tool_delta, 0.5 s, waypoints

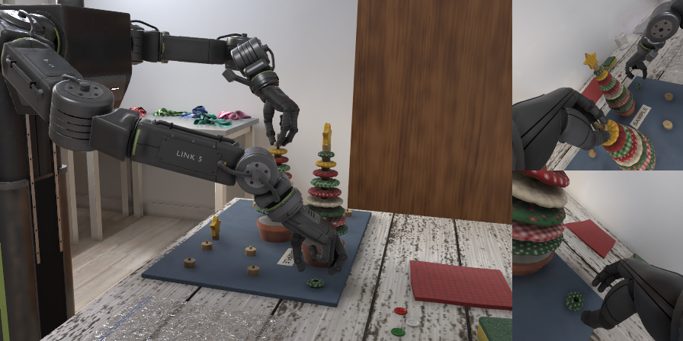R 107 356 854, 4 99 11, 99 -2 -13, 38, tips 12 14 105, 20 65 105, 5 64 105, -8 34 55, -18 33 50. L 48 183 1118, -5 99 -11, -79 3 61, 8, tips 13 -28 105, 20 -48 106, 5 -49 106, -8 -35 51, -18 -34 46. Base. Camera 409, 0 22 98, 100 -1 0

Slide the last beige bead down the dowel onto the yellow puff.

R505499509500500500499t500499500i500500500r500499500l500499500 L499500506500500500492t500495499i499503499m500502499r500500500l500500500 B500500500
